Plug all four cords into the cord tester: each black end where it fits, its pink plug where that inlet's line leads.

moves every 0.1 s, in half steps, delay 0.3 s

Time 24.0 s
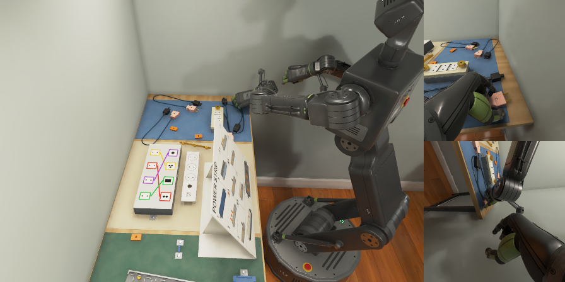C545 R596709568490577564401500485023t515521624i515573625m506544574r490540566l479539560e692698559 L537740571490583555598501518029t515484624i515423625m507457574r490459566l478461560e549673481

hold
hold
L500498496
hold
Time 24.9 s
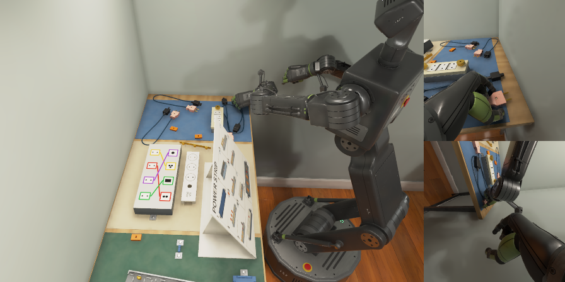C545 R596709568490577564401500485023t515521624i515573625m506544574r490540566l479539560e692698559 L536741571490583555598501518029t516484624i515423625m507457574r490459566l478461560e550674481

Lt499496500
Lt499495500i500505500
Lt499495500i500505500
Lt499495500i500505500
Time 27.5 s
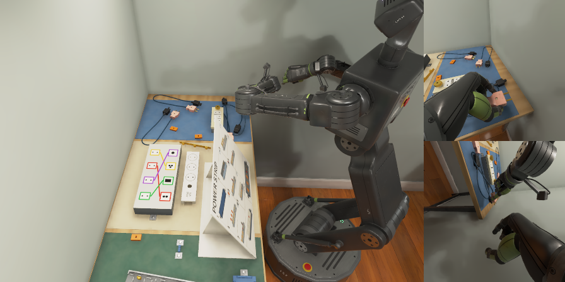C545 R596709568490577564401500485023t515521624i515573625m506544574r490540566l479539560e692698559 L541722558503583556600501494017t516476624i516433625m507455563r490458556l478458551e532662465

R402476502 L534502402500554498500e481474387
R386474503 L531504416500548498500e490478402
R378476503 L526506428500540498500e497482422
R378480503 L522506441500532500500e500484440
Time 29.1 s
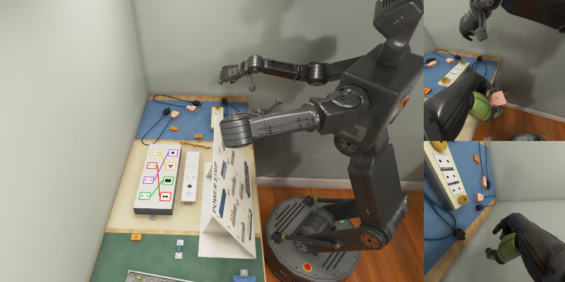C545 R517714570491577564401501485023t515521624i515573625m506544574r490540566l479539560e621683548 L560721507548582530552500415017t516476624i516433625m507455562r490457555l478458550e521647411

hold
hold
hold
hold
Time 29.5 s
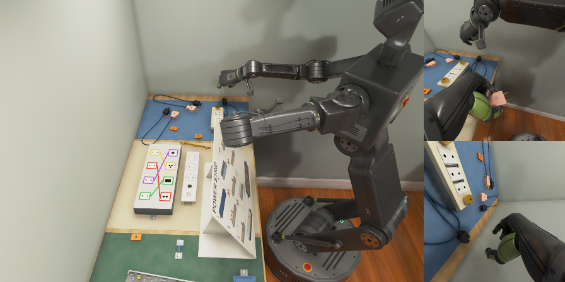C545 R517719570490577564401500485023t515521624i515573625m506544574r490540566l479539560e621682549 L560721507548582530552500415017t516476624i516433625m507455562r490457555l478458550e521647410

R506498504 L504500502
hold
L504498502
hold
Lt503482496i502518495m500500501
R502498500
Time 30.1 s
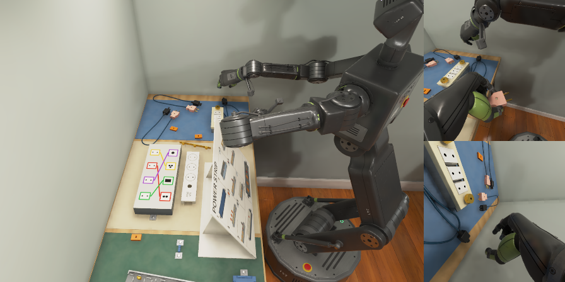C545 R517719571490577563401500485023t515521624i515573625m506544574r490540566l479539560e621682550 L560722507548582530552500415017t516476624i516433625m507455562r490457555l478458550e521648411

R504510500
R504524500498500500500
R506540500494500498500
R506550500492500498500e500504494 Lt500482495i503518494
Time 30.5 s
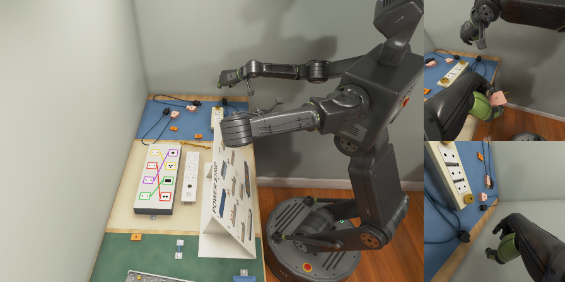C545 R517719571490577563401500485023t515521624i515573625m506544574r490540566l479539560e621682550 L561722507548582530552500415017t517476624i515433625m507455562r490457555l478458550e521648411

R508552498494498500500e498500502
R508546498494498500500
R506534498
R504524496e496500494
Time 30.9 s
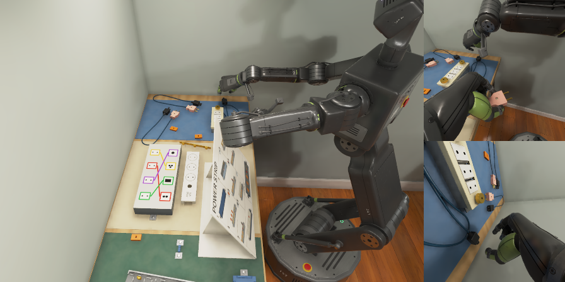C545 R518729570491579560401500485023t515521624i515573625m506544574r490540566l479539560e621684548 L561722507548582530552500415017t518476624i515433625m507455563r490457555l478458550e521648411

R504510498
R504500500 Lt499481495
R504496500498500500500
hold
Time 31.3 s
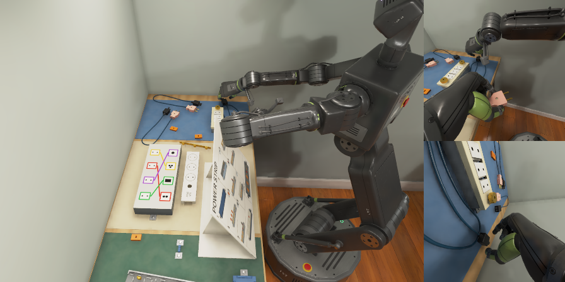C545 R518736569490580559401500484023t515521624i515573625m506544574r490540566l479539560e622684548 L561722507548582530552500415017t518476624i515433625m507455563r490457555l478458550e521648411

hold
hold
R502500500500494500500
R504502498500486502500
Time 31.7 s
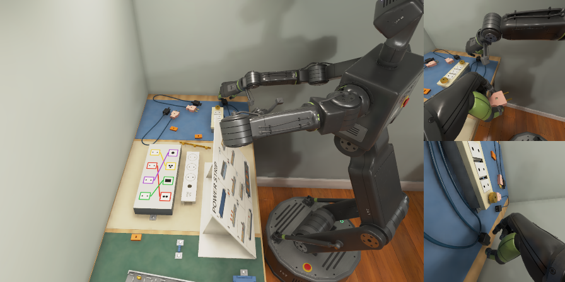C545 R518736569491581558401500484023t515521624i515573625m506544574r490540566l479539560e622684548 L561722507548582530552500415017t516476624i515433625m507455563r490457555l478458550e521648411

R506504498500482502500
R506506498500482500500
R504508498
R504508500500496500500
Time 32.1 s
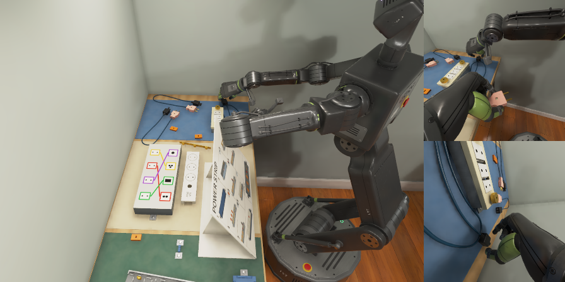C545 R518737569486581557403500477023t515521624i515573625m506544574r490540566l479539560e623684549 L560722507548582530552500415017t516476624i515433625m507455563r490457555l478458550e521648411

R504510498
R504510500
R502510498
R502508500
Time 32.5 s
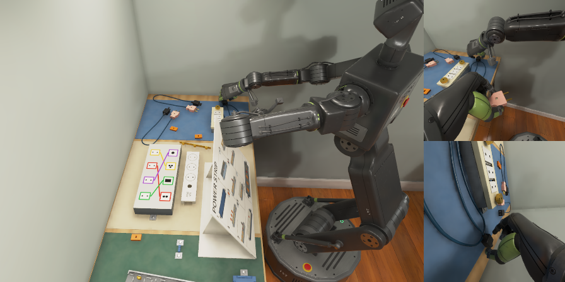C545 R518739569483581556404500471023t515521624i515573625m506544574r490540566l479539560e624685550 L561722507548582530552500415017t516476624i515433625m507455563r490457555l478458550e521648411

R504510500 Lt499482495
R504510500
R504508500
R502508500
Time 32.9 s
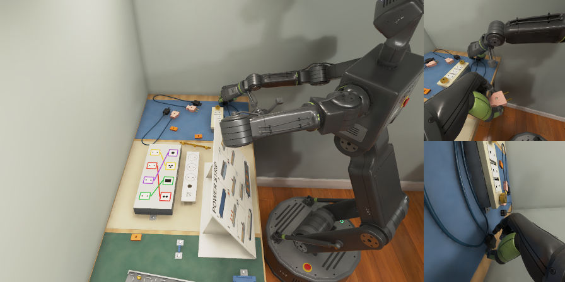C545 R518741569483581556404500471023t515521624i515573625m506544574r490540566l479539560e624685549 L561722507548582530552500415017t516476624i515433625m507455563r490457555l478458550e521648411

R502510500
R504496500
Ri500502500
Ri500501500
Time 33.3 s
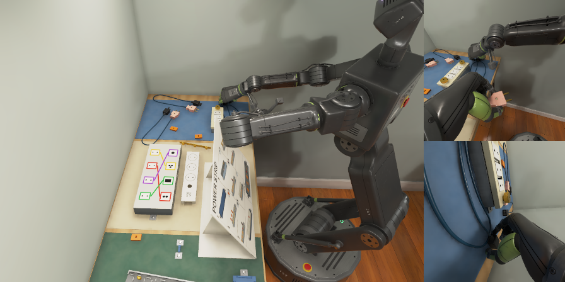C545 R518743569483581556404500471023t514520624i515572625m506544574r490540566l479539560e623686548 L561721507548582530552500415017t515476624i515433625m507455563r490457555l478458550e521648411

hold
Rt501500500
hold
Rt501505500i500496500
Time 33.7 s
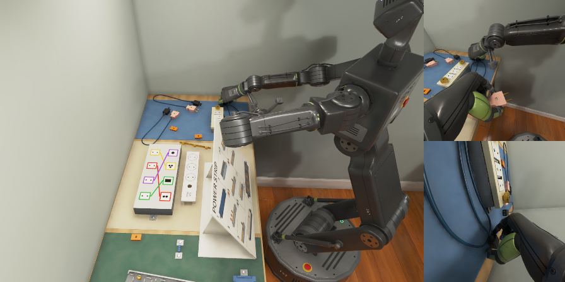C545 R518743569483581556404500471023t514520624i515573625m506544574r490540566l479539560e623686549 L560722507548582530552500415017t515476624i515433625m507455563r490457555l478458550e521648411

hold
Rt500504500i500496500
Rt500504500i500496500
Rt500504500i500496500
Ri500496500
Rt500504500i500495500
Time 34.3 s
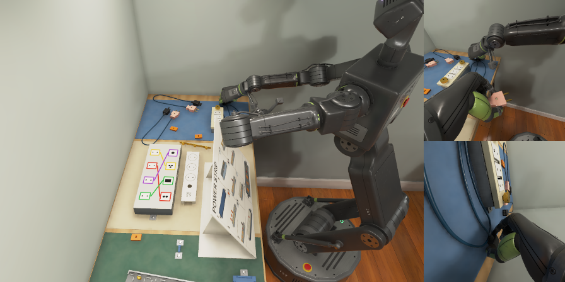C545 R519743569483581556404500471018t515524624i515570625m506544574r490540566l479539560e624686549 L561722507548582530552500415017t515476624i515433625m507455563r490457555l478458550e521648411

Rt500499500i499500500 Lt502481495
Rt502515496i502486496m500500498r500500498l500500498
Rt503528490i504473489m500500497r500500497l501500497
Rt504536485i506466484m500500497
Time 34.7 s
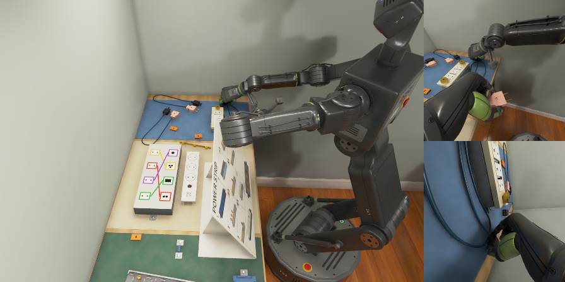C545 R519743569483581556404500471013t515527624i515567626m506544574r490540566l479539560e624686549 L561722507548582530552500415017t515476624i515433625m507455563r490457555l478458550e521648411

R502496500t504534485m500500497r500500497l501501497
Rt504535485i507466484m500500497r500500497
Rm500500497l501500498
Rm500500497r500500497l500500498
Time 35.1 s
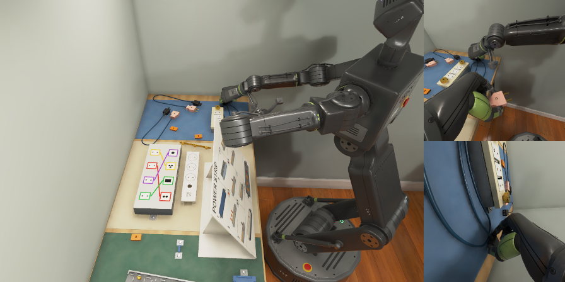C545 R519743569483581556404500471010t515529624i515565625m506544571r490540563l479539557e624686549 L561722507548582530552500415017t516476624i515433625m507455563r490457555l478458550e521648411

hold
Rm500500497r500501497l500500498
R504492500 L502494500
R504476498m500500497r500501498l500501498 L504480500
R504456500 L504464502
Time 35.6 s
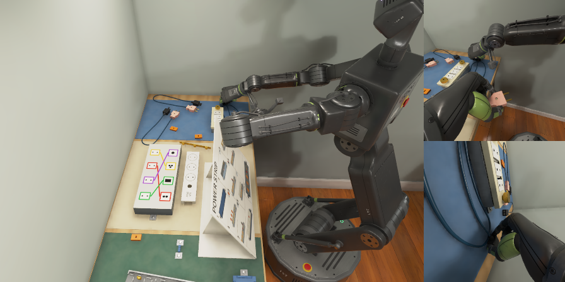C545 R518743569483581556404500471010t515529624i515565625m506544567r490540560l479540554e623686549 L561722507548582530552500415017t516476624i515433625m507455563r490457555l478458550e521648411

R504434498 L504454502
R506414498498500500500m500501498r500501499l500501499 L504444500
R506392492496502498500 L502434498
R507380490494504498500t504536483i507464482 L500424498498500502500e507458480
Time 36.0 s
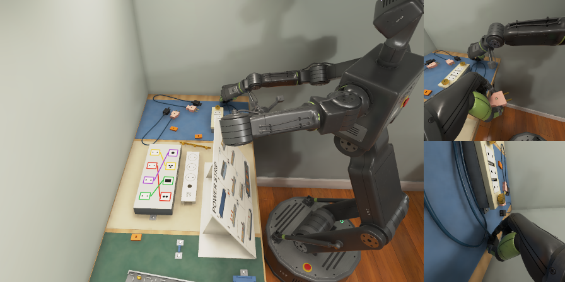C545 R518738569483581556404500471010t515529624i515565625m506544564r490541557l478541552e624685550 L561718507548582530552500415017t516476624i515433625m507455563r490457555l478458550e521645410

R507376482490504499500t504538482i507463481r499501499 L498418496e510466469
R511376479488506497500t505539481i508462480 L494416494498498502500e512468467
R512376471484508495500 L488412493e516470465
R516380463478508495500r500501500 L481406489498498504500e520466463
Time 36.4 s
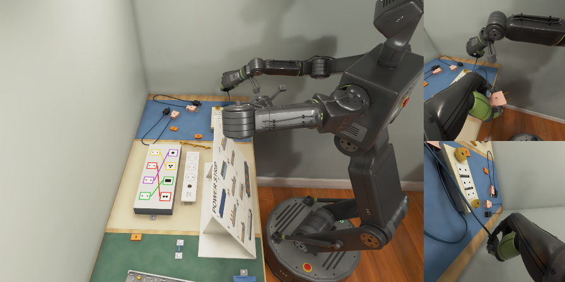C545 R519717567484582554404500472010t515530624i515565625m506545562r490542557l478542551e625679556 L560705507548583529552500415017t515476624i515433625m507455563r490457555l478458550e522636407

R519386455472512494500 L473402482496498504500t501479494i503520493
R523392447468514494500 L464398476496498506500t501481495i503518494
R526406436462516494500e475456491 L454396473496498506500t502477494i504522493
R530424432458518495500 L446398467494498506500t502473492i504525491r500500501
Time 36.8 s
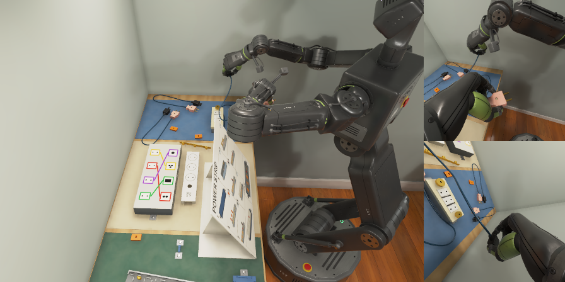C545 R521692561489589545403499477010t515530624i515565625m506545562r490542556l478542551e621669559 L557686505545584529553501415017t516476624i515433625m507455563r490457555l478458550e525629399

R532442432454520497500 L440404462494498508500t503469489i505529488
R532460432454520499500 L433412458493496508500t503466487i506533486
R532476434456518499500e504510500 L425418456493496508500t504462484i507536483
R530488436458516501500e515504515 L419426453493496510500t504461483i506538481
